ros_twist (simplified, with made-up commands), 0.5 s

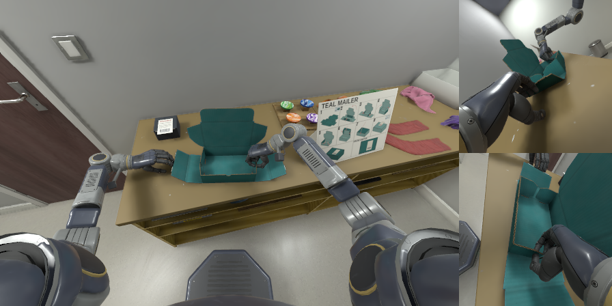R 497 -120 835, -15 0 -99, 37 93 -6, 0, tips 16 36 106, 19 51 107, 7 45 63, -10 43 56, -22 42 50. L 496 277 836, 16 -60 -79, -20 76 -62, 44, tips 15 -18 125, 21 -76 125, 4 -76 125, -12 -77 122, -28 -79 109. Base. Head -1 51. Camera 108 0 1417, 63 -1 -78, -1 -100 0

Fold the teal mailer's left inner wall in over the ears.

right_twist: {linear: {x: 0.000, y: 0.000, z: 0.000}, angular: {x: 0.00, y: 0.00, z: 0.00}}
right_gripper: {position: 0.000}
right_thumb: {thumb_x: 0.000, thumb_y: 0.000, thumb_z: 0.000}
right_index: {index_x: 0.000, index_y: 0.000, index_z: 0.000}
right_middle: {middle_x: 0.000, middle_y: 0.000, middle_z: 0.000}
right_ring: {ring_x: 0.000, ring_y: 0.000, ring_z: 0.000}
right_little: {little_x: 0.000, little_y: 0.000, little_z: 0.000}
left_twist: {linear: {x: -0.001, y: 0.011, z: -0.001}, angular: {x: 0.00, y: 0.00, z: 0.00}}
left_gripper: {position: 0.044}
left_thumb: {thumb_x: 0.000, thumb_y: 0.000, thumb_z: 0.000}
left_index: {index_x: 0.000, index_y: 0.000, index_z: 0.000}
left_middle: {middle_x: 0.000, middle_y: 0.000, middle_z: 0.000}
left_ring: {ring_x: 0.000, ring_y: 0.000, ring_z: 0.000}
left_little: {little_x: 0.000, little_y: 0.000, little_z: 0.000}
cmd_vel: {linear: {x: 0.000, y: 0.000}, angular: {z: 0.000}}
head: {pan: 0.00, tilt: 0.00}
